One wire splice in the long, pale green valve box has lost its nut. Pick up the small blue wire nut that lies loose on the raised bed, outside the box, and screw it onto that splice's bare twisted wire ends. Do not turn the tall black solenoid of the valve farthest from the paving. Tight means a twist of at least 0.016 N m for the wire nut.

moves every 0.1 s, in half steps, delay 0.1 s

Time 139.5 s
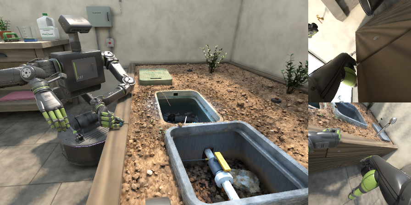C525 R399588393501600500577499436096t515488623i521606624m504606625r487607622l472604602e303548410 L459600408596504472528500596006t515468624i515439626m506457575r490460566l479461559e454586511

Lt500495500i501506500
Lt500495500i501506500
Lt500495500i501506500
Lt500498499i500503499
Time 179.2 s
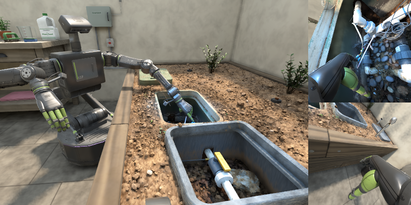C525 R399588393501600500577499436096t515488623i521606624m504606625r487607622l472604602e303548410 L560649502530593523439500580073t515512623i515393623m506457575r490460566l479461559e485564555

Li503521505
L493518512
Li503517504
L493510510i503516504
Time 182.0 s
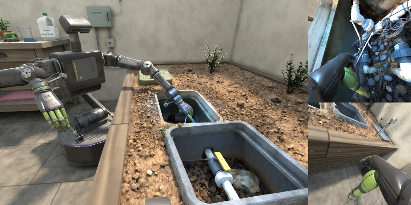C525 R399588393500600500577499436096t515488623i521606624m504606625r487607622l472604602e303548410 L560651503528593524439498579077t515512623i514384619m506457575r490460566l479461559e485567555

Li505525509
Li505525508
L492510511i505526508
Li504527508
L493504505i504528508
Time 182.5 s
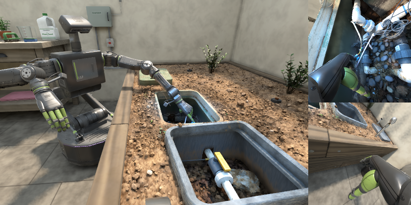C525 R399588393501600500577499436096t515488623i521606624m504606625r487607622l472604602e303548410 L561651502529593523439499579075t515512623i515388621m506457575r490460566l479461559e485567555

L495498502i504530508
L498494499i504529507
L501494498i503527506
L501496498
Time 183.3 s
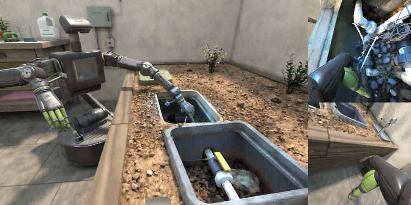C525 R399588393501600500577499436096t515488623i521606624m504606625r487607622l472604602e303548410 L563648499528593524439498579068t515512623i517403627m506457575r490460566l479461559e483569550

L500518509i500509502
L495520513i500506501
L491522518i501503501
L487518520i501503501
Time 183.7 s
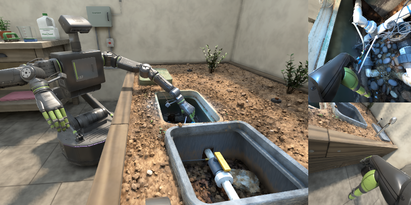C525 R399588393501600500577499436096t515488623i521606624m504606625r487607622l472604602e303548410 L563650499529593523440499580067t515512623i516404627m506457575r490460566l479461559e482571549

L484518521i501505501
L483518523i502506502
L483518523
L485516519
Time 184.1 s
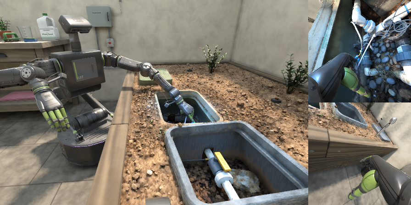C525 R399588393501600500577499436096t515488623i521606624m504606625r487607622l472604602e303548410 L562651501529593523440500580072t515512623i514394623m506457575r490460566l479461559e484570552

L487512516
L488510514i504515505
L488508514i504517506
L489506512i505519506
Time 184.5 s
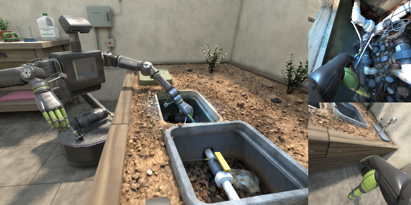C525 R399588393501600500577499436096t515488623i521606624m504606625r487607622l472604602e303548410 L561651502529593523439500579075t515512623i513389621m506457575r490460566l479461559e484568554

L490504511i505521507
L490506511i505523508
Li504524508
Li504526508
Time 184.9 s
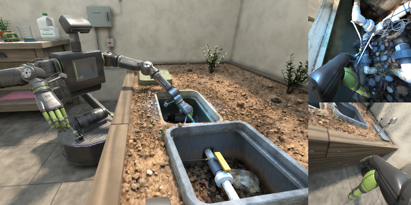C525 R399588393500600500577499436096t515488623i521606624m504606625r487607622l472604602e303548410 L561651502529593524439499579076t515512623i515387621m506457575r490460566l479461559e485567555

Li504527508
Li504527507
L486510513i504527507
L486508513i504527507
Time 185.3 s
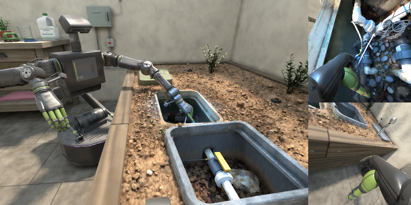C525 R399588393501600500577499436096t515488623i521606624m504606625r487607622l472604602e303548410 L561650502529593523439499579074t515512623i515391622m506457575r490460566l479461559e485567555

Li504529507
Li504530507
Li504530507
Li504530507
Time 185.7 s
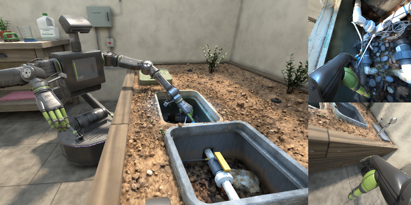C525 R399588393501600500577499436096t515488623i521606624m504606625r487607622l472604602e303548410 L561650502529593523439500579074t515512623i515391622m506457575r490460566l479461559e485567555

L489510512i504531507
L492504507i504532507
L494500503
L497498501
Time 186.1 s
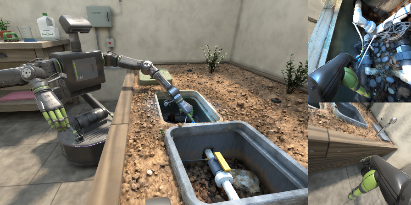C525 R399588393501600500577499436096t515488623i521606624m504606625r487607622l472604602e303548410 L561649501529593523439500579071t515512623i515397624m506457575r490460566l479461559e485566555

L502498501
L504502505i503515502
L507506508i502510501
L508512511i501505500
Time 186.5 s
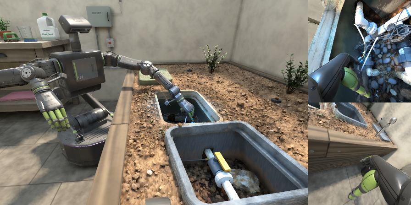C525 R399588393501600500577499436096t515488623i521606624m504606625r487607622l472604602e303548410 L562647500529593523440499580064t515512623i518411628m506457575r490460566l479461559e484567553

L508520511i501500500
L507526513i501494499
L504524505i500487497
L501508498i497481496
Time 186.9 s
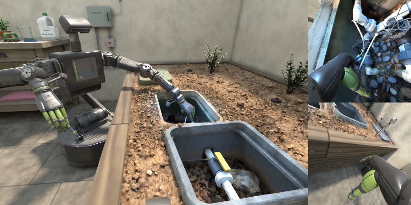C525 R399588393500600500577499436096t515488623i521606624m504606625r487607622l472604602e303548410 L564651501528593524440497580062t515512623i519415629m506457575r490460566l479461559e483571550

L496504495i498480495
L491504495i497478494
L488504496i498477492
L488504498i499476492
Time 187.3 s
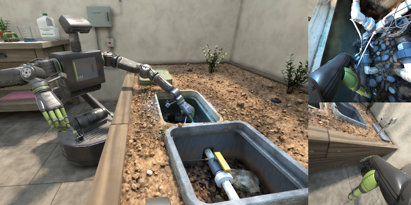C525 R399588394501600500577499436096t515488623i521606624m504606625r487607622l472604602e303548410 L563652502528593525439497579066t515512623i515407627m506457575r490460566l479461559e482573550

L487506500i500477491
L486504501i502479491
L487502500i503481492
L488498496i505485493
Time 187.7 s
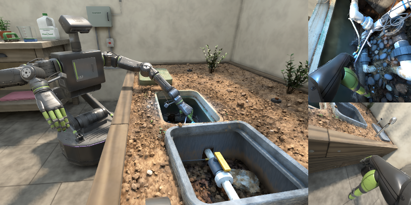C525 R399588393501600500577499436096t515488623i521606624m504606625r487607622l472604602e303548410 L561654504528593525439497579073t515512623i512393623m506457575r490460566l479461559e484570554

L493494496
L497488494i504490495
L497486494i503492496
L497486494i502493497
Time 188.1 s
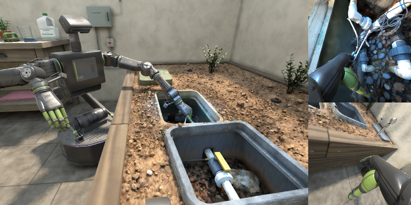C525 R399588393501600500577499436096t515488623i521606624m504606625r487607622l472604602e303548410 L560654504528593525439496579075t515512623i516389622m506457575r490460566l479461559e484569555

L497488494i501494497
L498488495i501495498
Li500496498
hold
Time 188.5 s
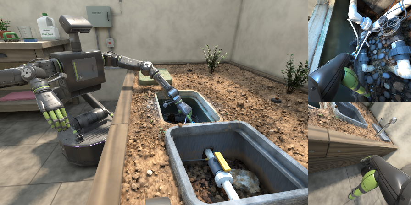C525 R399588394500600500577499436096t515488623i521606624m504606625r487607622l472604602e303548410 L559653504527593526439496579074t515512623i517390622m506457575r490460566l479461559e485568556

Li499497498
Li499497498
Li499496499
Li499496499
Li499496499
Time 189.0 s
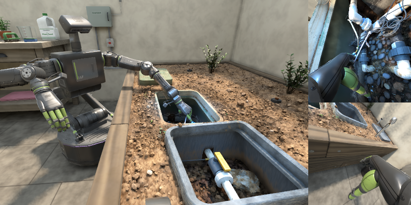C525 R399588394501600500577499436096t515488623i521606624m504606625r487607622l472604602e303548410 L559653504527593526439496579073t515512623i516393623m506457575r490460566l479461559e485568556

Li499497499
Li499498499
L500494500
L503494504i499498499
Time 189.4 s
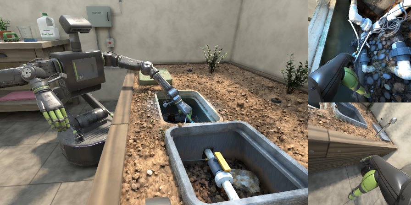C525 R399588393501600500577499436096t515488623i521606624m504606625r487607622l472604602e303548410 L559652504528593525439497580073t515512623i516393623m506457575r490460566l479461559e485568556

L506494510
L507492513
L504488509i499498499
L499482502i500501500
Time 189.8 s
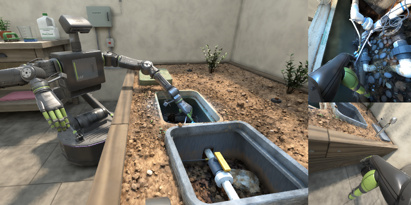C525 R399588393501600500577499436096t515488623i521606624m504606625r487607622l472604602e303548410 L560651505528593525440497580074t515512623i515391622m506457575r490460566l479461559e485567557

L497476496i501503501e505480503
L497474489e505478496
L496480482
L500488479
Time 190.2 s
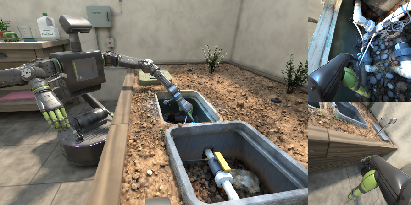C525 R399588393501600500577499436096t515488623i521606624m504606625r487607622l472604602e303549410 L560647504528593525440497580072t515512623i515394623m506457575r490460566l479461559e486564558

L505496482
L508504489
L510510494
L509512496
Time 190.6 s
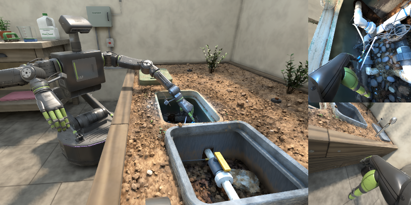C525 R399588393501600500577499436096t515488623i521606624m504606625r487607622l472604602e303548410 L561647500528593525439497580072t515512623i516394623m506457575r490460566l479461559e485565554

L507514499
L507514499i500499500
L504516500
L499514502i500497499
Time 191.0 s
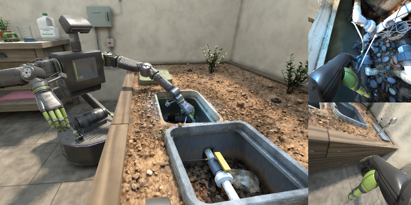C525 R399588393501600500577499436096t515488623i521606624m504606625r487607622l472604602e303548410 L563650500528593525439497580071t515512623i515396624m506457575r490460566l479461559e483570550

L492510507
L489508512i501497499
L489508512
L487508511i502503501
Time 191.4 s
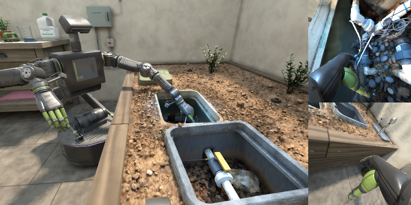C525 R399588393501600500577499436096t515488623i521606624m504606625r487607622l472604602e303548410 L562652501528593524439498580074t515512623i514390621m506457575r490460566l479461559e483571551

L486508513i503506502
L487506511i503510504
Li504514506
L490500506i504519507
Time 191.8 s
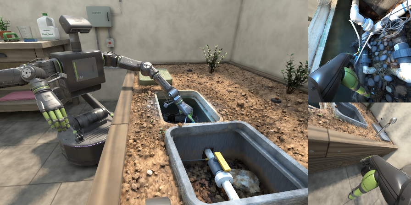C525 R399588393501600500577499436096t515488623i521606624m504606625r487607622l472604602e303548410 L561653502528593524439498579077t515512623i513384618m506457575r490460566l479461559e484569554

L490498506i505523508
L490498506i505524508
Li505523508
L491504509
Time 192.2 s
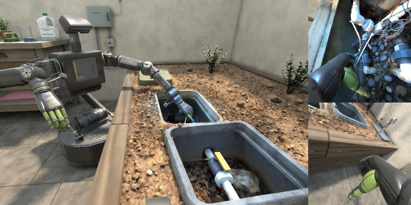C525 R399588393500600500577499436096t515488623i521606624m504606625r487607622l472604602e303548410 L560651502528593524439498579076t515512623i514387620m506457575r490460566l479461559e485568555

hold
L491506509
hold
Li505522507
hold
hold
L491506509
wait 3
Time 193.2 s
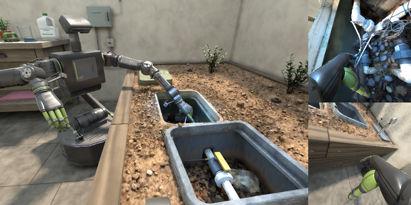C525 R399588393501600500577499436096t515488623i521606624m504606625r487607622l472604602e303548410 L560651502528593524439499579076t515512623i515387620m506457575r490460566l479461559e485567555

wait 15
L488506510
L488504510
L488502510
L488502510
hold
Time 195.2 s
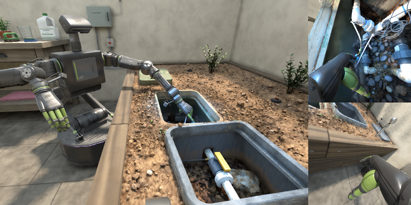C525 R399588393501600500577499436096t515488623i521606624m504606625r487607622l472604602e303548410 L560650502528593524439499579076t515512623i515386620m506457575r490460566l479461559e485566556

hold
hold
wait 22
L495502504
L498498499
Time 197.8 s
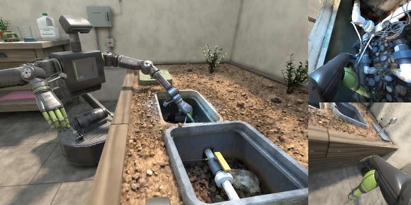C525 R399588393501600500577499436096t515488623i521606624m504606625r487607622l472604602e303548410 L560650502529593524439499579076t515512623i515386620m506457575r490460566l479461559e485566556

L503492495
L506490494i503520506
L505492496
L505496498
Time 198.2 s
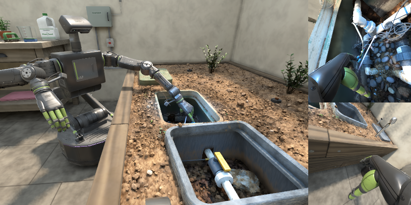C525 R399588393501600500577499436096t515488623i521606624m504606625r487607622l472604602e303548410 L561648500528593524439498579071t515512623i518396624m506457575r490460566l479461559e484567553

L506504501
L505512503i500510502
L504516505
L502518505
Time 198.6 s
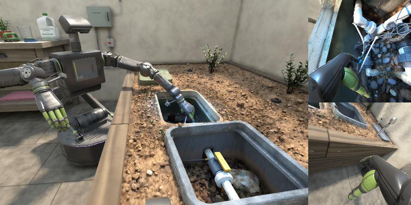C525 R399588393501600500577499436096t515488623i521606624m504606625r487607622l472604602e303548410 L563649499528593524440498580068t515512623i518402626m506457575r490460566l479461559e483569551

L498518508i499507501
L492516511i499507501
L487516516i499507501
L485516519e506488514
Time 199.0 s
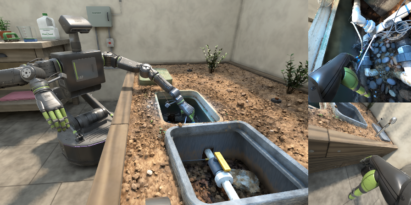C525 R399588393501600500577499436096t515488623i521606624m504606625r487607622l472604602e303548410 L563651500529593524439499580069t515512623i515400625m506457575r490460566l479461559e483571550

L484516521
L482516522
L482518522
L482518522i504518506
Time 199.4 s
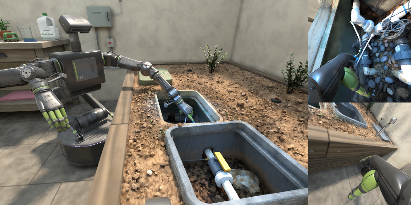C525 R399588393501600500577499436096t515488623i521606624m504606625r487607622l472604602e303548410 L561652501529593523439500580074t515512623i512390621m506457575r490460566l479461559e484568553

L483514518e501500519
L486512518i506522508e501506519
L487510516
L485510515i507525509
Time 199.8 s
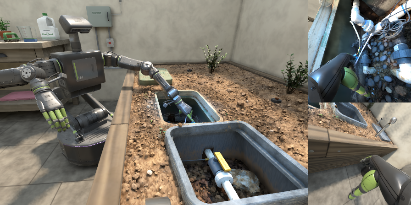C525 R399588393501600500577499436096t515488623i521606624m504606625r487607622l472604602e303549410 L560652502529593523439500579077t515512623i512384619m506457575r490460566l479461559e485568556

L486508513i507525509
L486508513
Li507525509
hold
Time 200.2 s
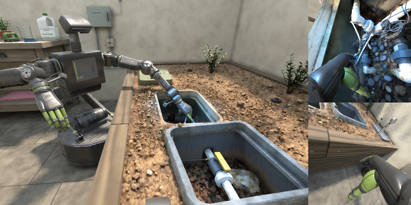C525 R399588393501600500577499436096t515488623i521606624m504606625r487607622l472604602e303549410 L559651503529593523439500579078t515512623i514383619m506457575r490460566l479461559e485567557

hold
hold
L487512511
hold
Li507526509
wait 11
L487516511
L490518511
hold
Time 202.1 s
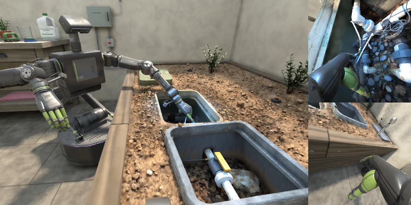C525 R399588393501600500577499436096t515488623i521606624m504606625r487607622l472604602e303549410 L560651503529593523438500579078t515512623i515383619m506457575r490460566l479461559e485567557

L487518511
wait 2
L489520512
L489524512
Li505524508
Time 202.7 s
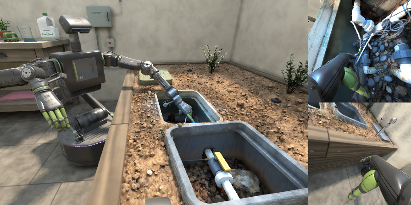C525 R399588393501600500577499436096t515488623i521606624m504606625r487607622l472604602e303549410 L560652503529593522438500579077t515512623i515384619m506457575r490460566l479461559e485568556

Li505524508
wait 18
Li506524508
hold
hold
hold
hold
hold
L488524514
L491528513
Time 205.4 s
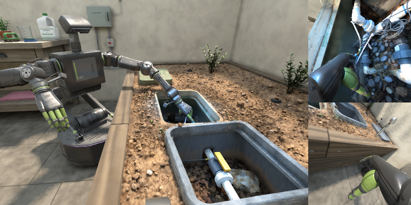C525 R399588393501600500577499436096t515488623i521606624m504606625r487607622l472604602e303549410 L560652502530593522439501579077t515512623i515385619m506457575r490460566l479461559e485568556

hold
hold
L486524513
hold
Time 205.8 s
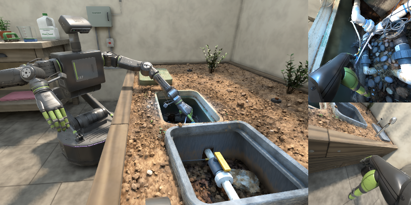C525 R399588393501600500577499436096t515488623i521606624m504606625r487607622l472604602e303549410 L561653502530593522439501579077t515512623i515386620m506457575r490460566l479461559e484569555

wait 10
Li505523508
hold
hold
L485522515
hold
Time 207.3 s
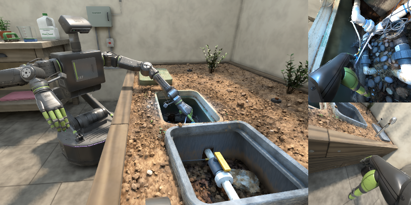C525 R399588393501600500577499436096t515488623i521606624m504606625r487607622l472604602e303549410 L561653502530593522439501579077t515512623i515385620m506457575r490460566l479461559e484569555

L483520516
L480518517
L480518517
L481516519
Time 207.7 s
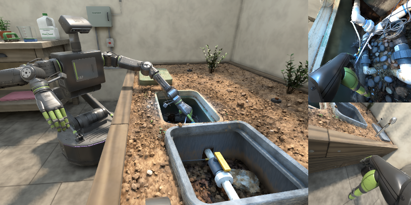C525 R399588393501600500577499436096t515488623i521606624m504606625r487607622l472604602e303549410 L560652502530593522439501579077t515512623i514384619m506457575r490460566l479461559e485569556

L479516518
L479514518i507526509
L480514517
hold
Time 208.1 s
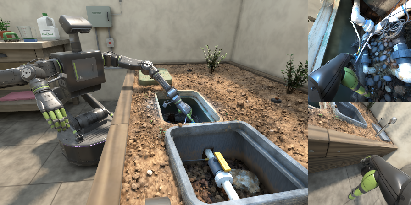C525 R399588393501600500577499436096t515488623i521606624m504606625r487607622l472604602e303549410 L559652503529593522438500579079t515512623i514381617m506457575r490460566l479461559e485567558

L484516514
hold
hold
L492508507
L497500501
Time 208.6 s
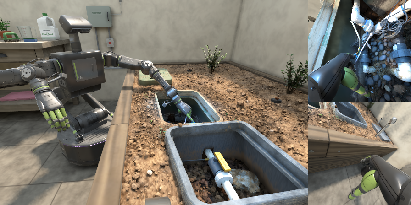C525 R399588393501600500577499436096t515488623i521606624m504606625r487607622l472604602e303549410 L559652503529593523438500579080t515512623i514380616m506457575r490460566l479461559e485567558

L500496496i507528510
L504492493
L505490491i505523507
L504488493
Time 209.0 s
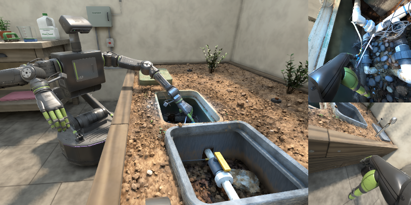C525 R399588393500600500577499436096t515488623i521606624m504606625r487607622l472604602e303549410 L561650502528593524438498579075t515512623i518389622m506457575r490460566l479461559e485567555

L503490495
L502494496i501514504
L503504499i500511503
L504512502i499509502
